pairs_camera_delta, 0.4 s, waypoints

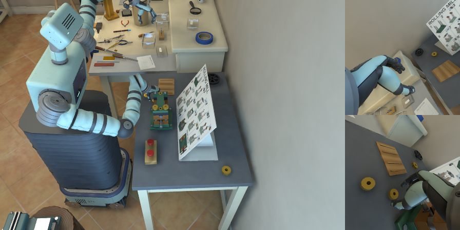R -104 -98 1516, 0 66 75, 87 -37 32, 28, tips 12 12 104, 13 68 105, 5 37 62. L -138 -505 1412, 0 65 76, -99 11 -9, 48, tips 13 -9 104, 17 -69 106, 4 -70 105. Base. Camera 1113, 0 -66 -75

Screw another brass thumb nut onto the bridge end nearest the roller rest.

R: position x=-1 y=+12 z=+17 rotation rx=+0.1 ry=+0.0 rz=+0.0 grip=+1 thumb thumb_x=+0 thumb_y=+0 thumb_z=+0 index index_x=+0 index_y=+0 index_z=+0 middle middle_x=+0 middle_y=+0 middle_z=+0 | L: position x=+0 y=+0 z=+0 grip=+1 thumb thumb_x=+0 thumb_y=+0 thumb_z=+0 middle middle_x=+0 middle_y=+0 middle_z=+0
